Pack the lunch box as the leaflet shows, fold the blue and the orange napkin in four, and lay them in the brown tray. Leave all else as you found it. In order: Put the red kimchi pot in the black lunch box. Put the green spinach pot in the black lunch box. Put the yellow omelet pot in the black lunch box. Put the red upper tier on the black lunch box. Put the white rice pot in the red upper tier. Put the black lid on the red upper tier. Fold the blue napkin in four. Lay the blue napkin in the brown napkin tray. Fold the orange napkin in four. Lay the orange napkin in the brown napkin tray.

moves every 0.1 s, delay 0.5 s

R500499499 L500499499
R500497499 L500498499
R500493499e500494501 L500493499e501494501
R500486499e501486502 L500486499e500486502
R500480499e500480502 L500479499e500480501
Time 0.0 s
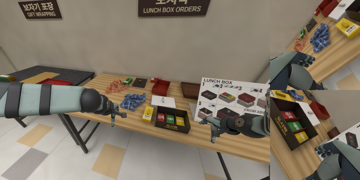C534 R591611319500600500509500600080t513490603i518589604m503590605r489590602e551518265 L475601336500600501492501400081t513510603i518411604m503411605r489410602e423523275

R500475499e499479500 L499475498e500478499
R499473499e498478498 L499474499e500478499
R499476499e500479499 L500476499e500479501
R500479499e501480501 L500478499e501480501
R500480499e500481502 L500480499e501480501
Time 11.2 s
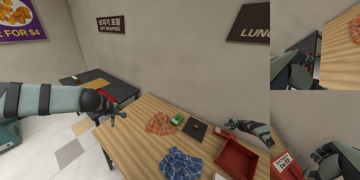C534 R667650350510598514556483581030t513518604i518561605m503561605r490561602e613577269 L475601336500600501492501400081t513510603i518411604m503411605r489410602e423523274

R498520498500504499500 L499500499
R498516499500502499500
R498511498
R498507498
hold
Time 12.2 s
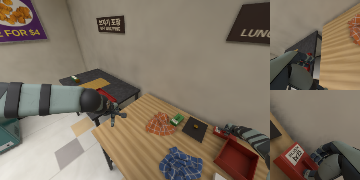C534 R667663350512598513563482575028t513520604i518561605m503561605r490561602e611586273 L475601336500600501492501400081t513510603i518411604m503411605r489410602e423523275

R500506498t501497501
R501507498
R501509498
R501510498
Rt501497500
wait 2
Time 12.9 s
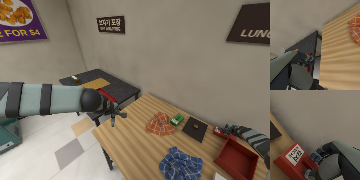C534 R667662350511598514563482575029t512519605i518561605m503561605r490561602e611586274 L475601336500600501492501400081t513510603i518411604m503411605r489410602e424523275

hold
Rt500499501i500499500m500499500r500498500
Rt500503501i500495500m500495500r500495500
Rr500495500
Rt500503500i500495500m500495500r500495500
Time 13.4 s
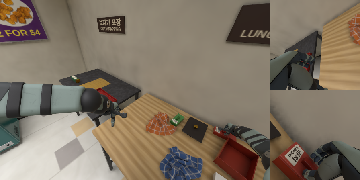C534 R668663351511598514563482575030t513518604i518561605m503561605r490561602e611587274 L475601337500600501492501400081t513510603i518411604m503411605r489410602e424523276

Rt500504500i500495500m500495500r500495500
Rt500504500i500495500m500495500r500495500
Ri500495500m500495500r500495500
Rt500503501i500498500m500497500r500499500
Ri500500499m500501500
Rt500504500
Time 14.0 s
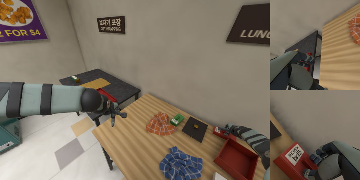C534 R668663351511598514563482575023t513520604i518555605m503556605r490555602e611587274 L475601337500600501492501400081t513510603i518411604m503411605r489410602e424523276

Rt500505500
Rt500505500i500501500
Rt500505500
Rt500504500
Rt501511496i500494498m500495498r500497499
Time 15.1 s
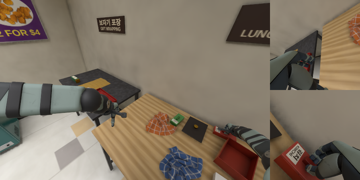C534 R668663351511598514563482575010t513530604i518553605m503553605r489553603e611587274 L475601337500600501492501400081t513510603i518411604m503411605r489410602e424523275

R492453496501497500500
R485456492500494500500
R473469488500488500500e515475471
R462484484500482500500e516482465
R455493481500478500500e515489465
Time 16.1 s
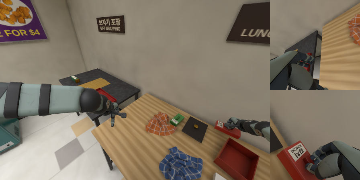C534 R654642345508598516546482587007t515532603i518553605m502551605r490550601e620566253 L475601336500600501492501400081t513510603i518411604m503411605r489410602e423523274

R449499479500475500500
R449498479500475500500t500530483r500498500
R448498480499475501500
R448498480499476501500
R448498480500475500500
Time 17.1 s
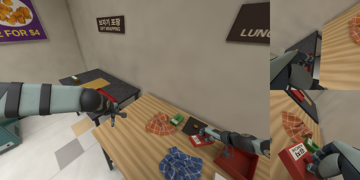C534 R597641326492598515457483588007t514532603i516553605m502550605r489549602e625568235 L475601336500600501492501400081t513510603i518411604m503411605r489410602e423523275

R448498481500476500500
R448498481500476500500
R447498480500475501500
R447498480500475501500
R448498481500475500500t498530483m500491496e473492539
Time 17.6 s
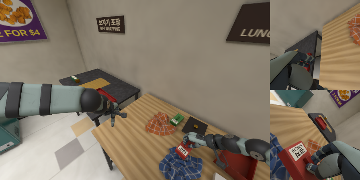C534 R569641316486599510421483559007t514532603i516552605m504551605r489549602e621561245 L475601336500600501492501400081t513510603i518411604m503411605r489410602e423523275

R448498481500475500500
R449498481500476500500
R451498482500478501500
R460498485500482501500
R472499488500487500500
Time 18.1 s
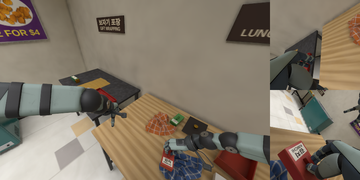C534 R541640306483598503403483517007t514532603i516552605m504551605r489549602e610553264 L475601336500600501492501400081t513510603i518411604m503411605r489410602e423523275

R486499493500493500500
hold
hold
hold
R500499499t498529484i501479491r501496499
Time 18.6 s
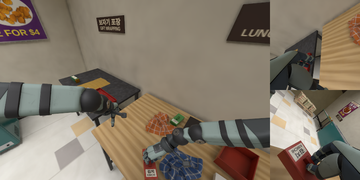C534 R517640297483598495404483478007t513532603i516552605m503551605r489549602e593551281 L475601336500600501492501400081t513510603i518411604m503411605r489410602e423523274

hold
B500500498
B500499492
Rt499530483i500481492r501494498 B500499482
B500498472
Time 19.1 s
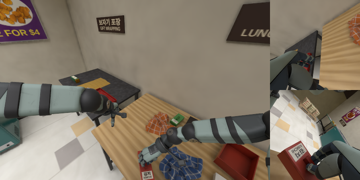C534 R514640296483598495405482474007t513532603i516552605m503551605r489550602e591551282 L475601336500600501492501400081t513510603i518411604m503411605r489410602e423523274

B500498464
Ri498484493 B500497455
B500496447
B500496441
B499495435
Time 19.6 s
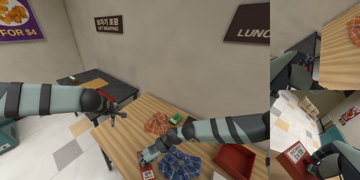C534 R515640296483598495405483474008t512531604i518551605m503551605r490551603e593551280 L475601336500600501492501400081t513510603i518411604m503411605r489410602e424523275

B499495429
B500495425
B500495422
Rt501531483i499484492 B500494420
B499494419
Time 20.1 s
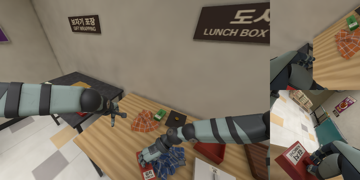C534 R514640296483598495405483474008t511530604i518551605m503551605r490551603e594551279 L475601336500600501492501400081t513510603i518411604m503411605r489410602e425523276

B499495419
B499495420
B500495423
B500495427
B500495431
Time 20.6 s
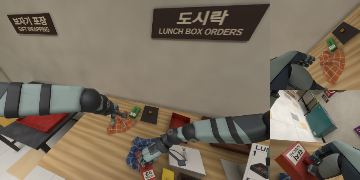C534 R515640296483598495405483474008t511530604i517551604m503551605r490551603e594551278 L475601336500600501492501400081t513510603i518411604m503411605r489410602e426523276

Rt502531483m500492496r500493497 B500495436
B500496443
B500497451
B500497459
B500498467
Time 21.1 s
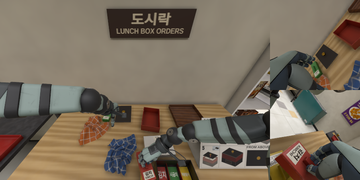C534 R514640296483598495405482474008t511530604i517551604m503551605r490551603e594551279 L475601336500600501492501400081t513510603i518411604m503411605r489410602e425523276

B500498476
B500499485
hold
hold
B500500500
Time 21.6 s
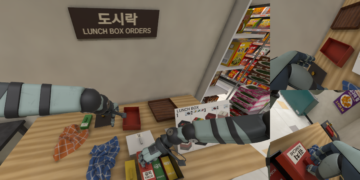C534 R514640296483598495405482474008t512530604i517551604m503551605r489550602e592551281 L475601336500600501492501400081t513510603i518411604m503411605r489410602e424523275

R499502499501499499500
R499506498502499499500
R498510498503498498500
R497512498504498498500
R497513499504498498500
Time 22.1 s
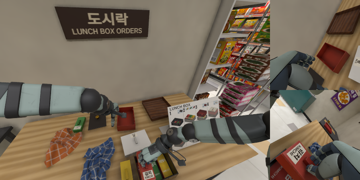C534 R514640296483598495405482474008t512530604i517551604m503551605r489550602e592551282 L475601336500600501492501400081t513510603i518411604m503411605r489410602e423523274

R497514499502498498500
R499517499501499499500
R500519499t503531483i500483493
R500521499
R500522499
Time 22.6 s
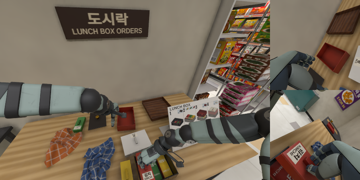C534 R514645296486599499405487471008t512530604i517551604m503551605r489550602e588552285 L475601336500600501492501400081t513510603i518411604m503411605r489410602e423523274

R500519499i498484494
R500515499
R500510499
R500506498
hold
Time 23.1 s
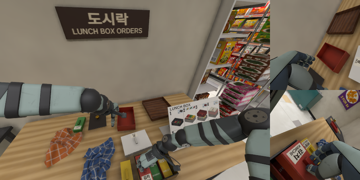C534 R513656296488599500406488469008t513530604i519551604m503551605r489550602e585559290 L475601336500600501492501400081t513510603i518411604m503411605r489410602e423523274

hold
hold
R500502498t500517493i498492497m501496499r501497499 Lt500497501i500503501m500503500r500504500
Rt500501500i500499500m500500501r500499500 Lt500494501i500507501m500507500r500507500
Rt500499500i500501500m500501500r500501500 Lt500490501i500510501m500510500r500510500
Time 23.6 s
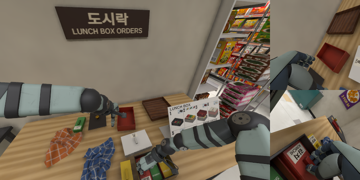C534 R513662296487599500406488469008t513530604i519551605m503551605r489550602e584563291 L475601336500600501492501400081t513510603i518411604m503411605r489410602e423523274

Ri501501500 Lt500489500i500510500m500511500r500510500
Rt500499500m500502500r500501500 Lt500489500i500510500m500511500r500511500
Rt500499500i500501500m500503500r500501500 Lt500489500i500510500m500511500r500511500
Rt500496500i501504500m500506500r500504500 Lt500489500i500511500m500511500r500511500
Rt500495500m500507500 Lt500489500i500511500m500511500r500511500
Rt500494500i500502500 Lt500496500i500502500m500501500r500505500
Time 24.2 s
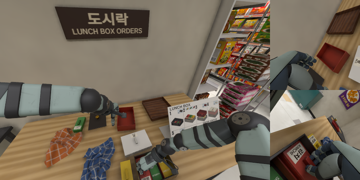C534 R513662297487599500406488469011t513529604i519553605m503551605r489552603e584563291 L475601336500600501492501400067t513501605i518422606m503420605r490420602e423523274

Rt500494501i500499500m499508501 Lt501484497i500508499m500504499r500505500
Rt500493501 Lt500501500i500503500m500502500r500502500
Rm499509501 Lt500499500m500505500r500503500
Ri500499500m499510502 Lt500493499i500505499m500503500r500501500
Rt500493502 Lt502479494i500512497m500505498
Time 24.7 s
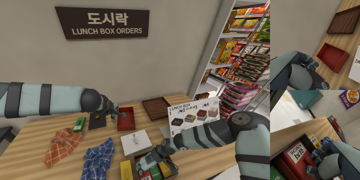C534 R513662297487599500406488469014t513528603i520556605m503552604r489555603e584563291 L475601336500600501492501400037t513486605i518436606m503436605r490436602e423523274

R498495498i498500500m501508502 L493502499500501500500t499500500i500501500m500501500
R498485499t500500501i498498500m501503502r501496499 L483506498500503500500t499508502i500495501
R502474501500504499500t501510498i498494498m501498500r501495499 L471511497500505500500m500498501
R510467504500510499500t501514496i499493498m500495499r500502500e521478481 L459515496500507500500
R520466509500518499500t500497501i500503501m500499501r500504500e531480473 L452518496500508500500
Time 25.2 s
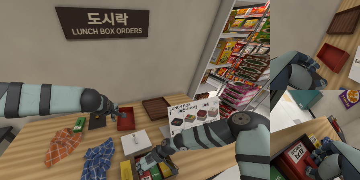C534 R513662297487599500406488469015t513526603i520555605m503553603r489556603e584563291 L475601336500600501492501400019t513474603i518445604m504440605r490439602e423523274

R529471514499526498500m500501501 L451519496500509500500
R536477517499532498500m500502501 L451520496500509500500
R538479519499534498500 L450521496500509500500
R538479519499534498500t500499500 L449521497500509500500e459546476
R537479519499534498500 L449520497500509500500e463555477
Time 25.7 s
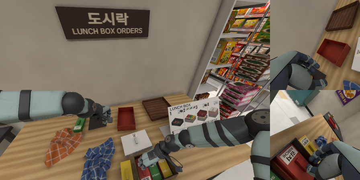C534 R518649299489599502402489484008t513531602i518550604m503554604r489555602e593554283 L458608336499600500482500402029t512481605i518440605m503439605r490439602e406531270

R537479519498534498500 L450520496500509500500e469560478
R537479519498534498500 L450520496500509500500e478557480
R538479519498534498500 L449521496500509501500e486550483
R538479519498534499500 L450521496500509501500
R538479519498534499500 L450521496500509501500
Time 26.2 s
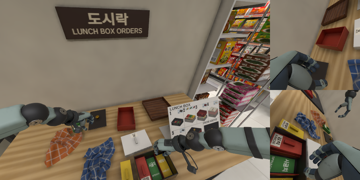C534 R538637309494600505411493545021t513523604i518556606m503556605r490557602e608548263 L431619335500600500465500406029t512481605i518440605m503439605r490439602e382555258

R537480519497534499500 L450520496500509501500
R532482517498530499500 L449520496500509501500
R524486513499523500500 L449520497500509500500
R516491507499514500500 L450519497500510500500
R508496502499506499500 L451519496500509501500
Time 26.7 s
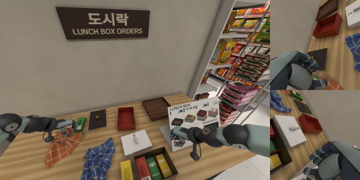C534 R559626320499600503455497589021t513523604i518556606m503556605r490557602e610541251 L403631334501600500450501413029t512481605i518440605m503439605r490439602e374579249

R503498500500502500500 L451519496501508501500
L451519497501508501500
R501500499 L457516497500508501500
L467511497500506500500
L480507497500504500500
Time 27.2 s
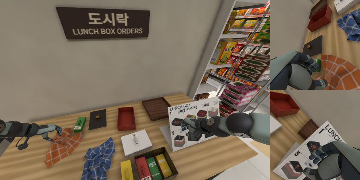C534 R570620325500600500490500600021t513523604i518556606m503556605r490557602e606535251 L376642333501600500436500423029t512481605i518440605m503439605r490439602e376576254

hold
L499499498
hold
hold
hold
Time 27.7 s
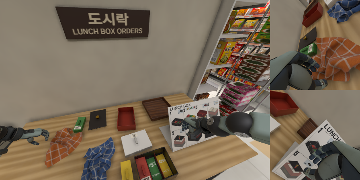C534 R570620325500600500491500600021t513523604i518556606m503556605r490557602e606535250 L356650332501600500427500432029t512481605i518440605m503439605r490439602e381578268

hold
R502500500 L502498498
hold
L502498498
hold
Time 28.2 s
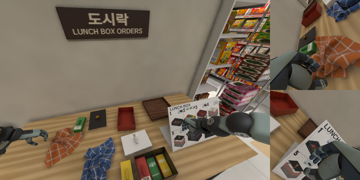C534 R570620325500600500491500600021t513523604i518556606m503556605r490557602e606535250 L355650332501600500426500432029t512481605i518440605m503439605r490439602e381578269

hold
B500500499
B497504493
B492511481
B486519468
B481526455
B477533445
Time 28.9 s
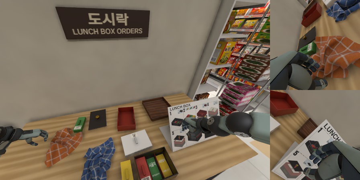C534 R570620326500600500491500600021t513523604i518556606m503556605r490557602e606535250 L355650332501600500427500432029t512481605i518440605m503439605r490439602e381578269

B474539436
B472542430
B470544426
B470545425
L501499499 B471544426
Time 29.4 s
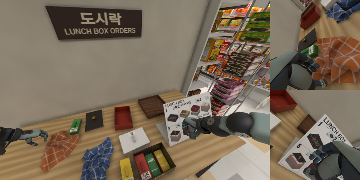C534 R570620325500600500491500600021t513523604i518556606m503556605r490557602e604535246 L355650332500600500427500432029t512481605i518440605m503439605r490439602e379577269

B473541430
B475537437
B478532446
B482525458
B487518470
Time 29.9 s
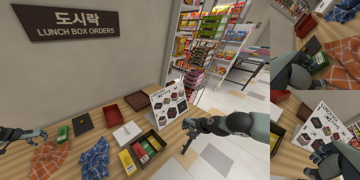C534 R570620326500600500491500600021t513523604i518556606m503556605r490557602e605535246 L355650332501600500427500432029t512481605i518440605m503439605r490439602e380578271

B493510483
hold
hold
R502500499
hold
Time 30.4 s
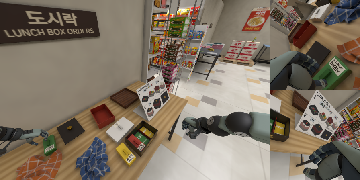C534 R571620326500600500491500600021t513523604i518556606m503556605r490557602e607535250 L356650333501600500427500432029t512481605i518440605m503439605r490439602e382578270

hold
hold
hold
hold
L502505500
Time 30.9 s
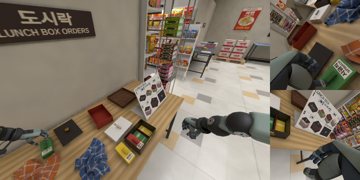C534 R571620326500600500491500600021t513523604i518556606m503556605r490557602e606535250 L355650332500600500426500432029t512481605i518440605m503439605r490439602e381578268

L503511501
L502517501
L502519501501501501500
L502518500
L502514500
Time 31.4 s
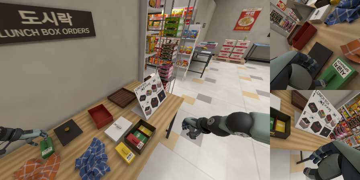C534 R571620326500600500491500600021t513523604i518556606m503556605r490557602e606535250 L355650332501600500427500432029t512481605i518440605m503439605r490439602e381578269

L501510499
L501507498
hold
hold
Lt501501500
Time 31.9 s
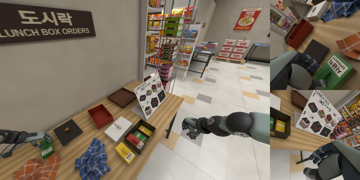C534 R571620326500600500491500600021t513523604i518556606m503556605r490557602e606535250 L356660333500600500426500433029t512481605i518440605m503439605r490439602e382585271

hold
Lt501497500i500501500m500501500r500502500
Lt501495500i500504500m500505500r500505500
Lr500505500
Lt501494500i500505500m500505500r500505500
Lt500494500i500505500m500505500r500505500
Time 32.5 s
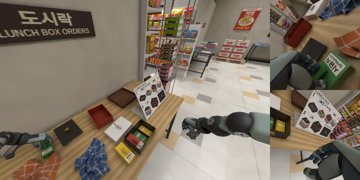C534 R570620326500600500491500600021t513523604i518556606m503556605r490557602e606535251 L356663334500600501426500433030t512482604i518440605m503439605r490439602e382587271

Li500505500m500505500r500505500
Lt500494499i500505500m500505500r500505500
Lt501493499i500505500m500505500r500505500
Lt501493499i500505500m500505500r500505500
Lt500494500i500505500m500505500r500506500
Lt500499500i500506500m500499500r500500499
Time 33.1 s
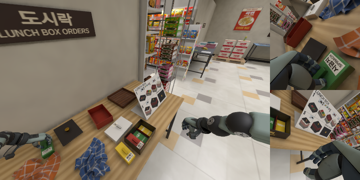C534 R570620326500600500491500600021t513523604i518556606m503556605r490557602e606535251 L356662334500600500426500433020t512478605i518446605m504446605r490446602e382587271

Lt501491498i500504499m500502499r500502499
Lt502477491i499511495m500506497r501504498
L500502498t504465483i499517491m500510495
Lt505463479i499520489m501511494r501505498
L501496499t505463480i500521489m501512494
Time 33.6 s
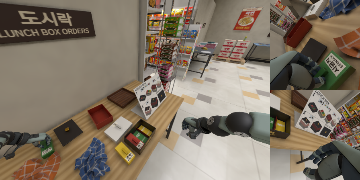C534 R570620326500600500491500600021t513523604i518556606m503556605r490557602e606535251 L356662334500600501426500433011t512476605i518452606m503452606r489452603e382587271

L501489499
L501474500t504465481i500523489
L502462499
L510458500
L520463501
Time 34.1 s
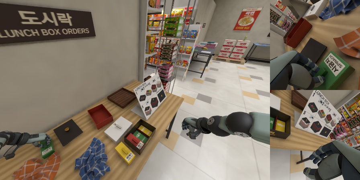C534 R570620326500600500491500600021t513523604i518556606m503556605r490557602e606535251 L356662334500600500426500433008t512473604i515453605m504452605r490452602e382586271

L532475503500499500500
L543487504
L551494505500499499500e494500483
L554497505
L554497505500499500500
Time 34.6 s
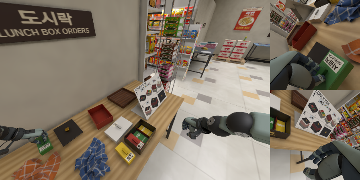C534 R571620326500600500491500600021t513523604i518556606m503556605r490557602e606535250 L359647334500600501426500433007t514473604i518452606m503453605r490454602e381573267

L554497506500498500500
L554498506
L554498506500499500500
L554498505500499500500t502465481i498523488r500503499
L554498505
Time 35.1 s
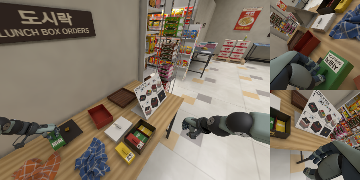C534 R571620326500600500491500600021t513523604i518556606m503556605r490557602e606535250 L383643336500600500427500431007t514473604i518452606m503453605r490454602e377571258

L554498505501499499500
L554498505501498499500
L553498506e515491527
L554498506500499500500
L554499505500499500500t501465481
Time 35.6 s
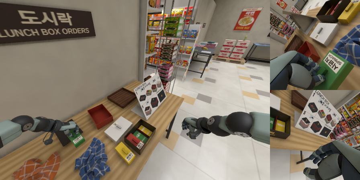C534 R570620326500600500491500600021t513523604i518556606m503556605r490557602e606535250 L412642339499600500429499429007t514473604i518452606m503453605r490454602e379568262

L553498505501499500500
L553498506501498500500
L553499506
L553498506500499500500e535496531
L552498506500499500500
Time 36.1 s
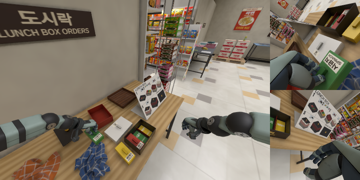C534 R570620326500600500491500600021t513523604i518556606m503556605r490557602e606535250 L441642343500600500431500428007t514473604i518452606m503453605r490454602e388562276

L552499505
L553499505501499500500
L553498505501498500500
L552498506
L551499505500499499500
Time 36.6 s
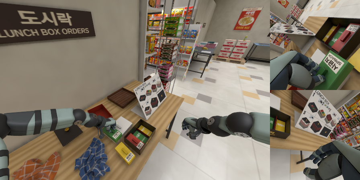C534 R570620325500600500491500600021t513523604i518556606m503556605r490557602e606535250 L470642346500600500433500426007t513473604i518452606m503453605r490454602e407558293

L547500505500499500500e542508513
L536502504500499500500t500465481e533509509
L523503502
L510501500
L502499499
